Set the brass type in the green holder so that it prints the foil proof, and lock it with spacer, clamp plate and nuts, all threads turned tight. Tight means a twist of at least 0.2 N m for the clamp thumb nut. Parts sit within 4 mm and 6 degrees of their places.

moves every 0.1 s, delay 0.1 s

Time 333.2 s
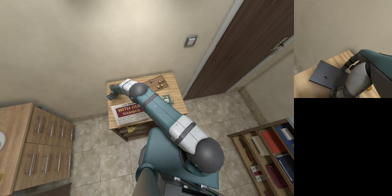C564 R428733373488599493447499585035t514512624i516580625m506544563e494617310 E514563

Rt499497500i500503500
Rt499494500i500505500
Rt500487500i500512500m500499505
Rt501486499i500510500m500499507
Rt501487499i500506500m500499507
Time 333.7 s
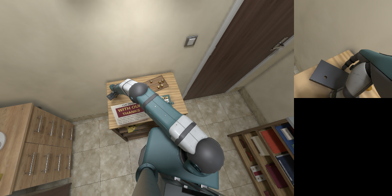C564 R428733373488599493447500585046t514505625i515589625m506544566e494617310 E514563

Rt501492499m500500506
Rm500500504
R500499500t501499500
Rm500501502
R500497500t500507501i500495500m500501500
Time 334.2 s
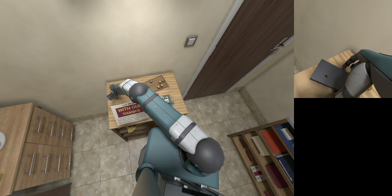C564 R428733373488599493447499585057t516495624i515592625m506543573e494617310 E514563

R500492500t500512502i500491501m500500497
R500488500t499505500i499501500m500500501
R501486500i500504500m500500501
R501486500m500500502
R500492500
